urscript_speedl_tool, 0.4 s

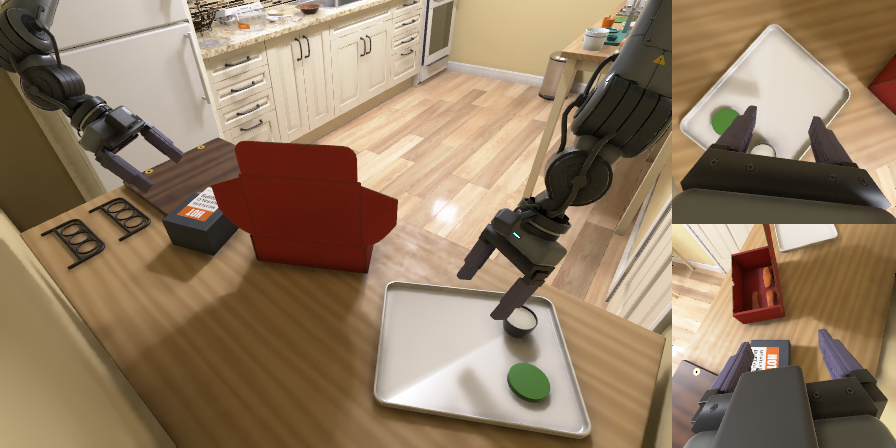R -349 347 597, 68 72 -15, -22 0 -98, 94. L 202 459 370, -43 89 -16, -34 0 94, 74. Base. Camera 1430, -4 64 77, 100 6 0

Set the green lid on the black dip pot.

speedl(in_tool([0.000, 0.000, 0.000, 0.00, 0.00, 0.00]), a=5) # right
rq_move(1) # right
speedl(in_tool([-0.057, -0.214, -0.013, 0.11, 0.08, -0.26]), a=5) # left
rq_move(55) # left
set_base([0.000, 0.000, 0.000])
